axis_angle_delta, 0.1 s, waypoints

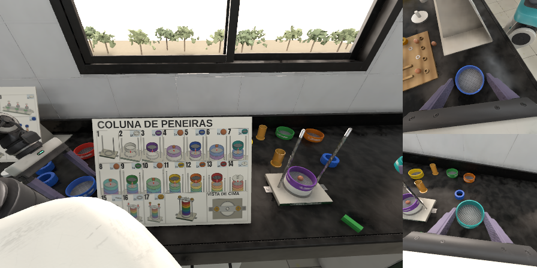R 756 -175 1046, 51 51 -69, 71 -70 0, 81. L 103 582 924, 29 -41 -86, -81 -58 0, 101. Base. Head 43 35. Camera 135 60 1367, 60 56 -57, 68 -73 0

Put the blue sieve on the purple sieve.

right position: 0.0 0.0 0.0; rotation: 0.00 -0.20 -0.98 0.8; gripper: 7.6
left position: 0.0 0.0 0.0; rotation: -0.60 -0.68 0.43 0.9; gripper: 9.5
base: 0.0 0.0 0.0
head: -0.7 0.2
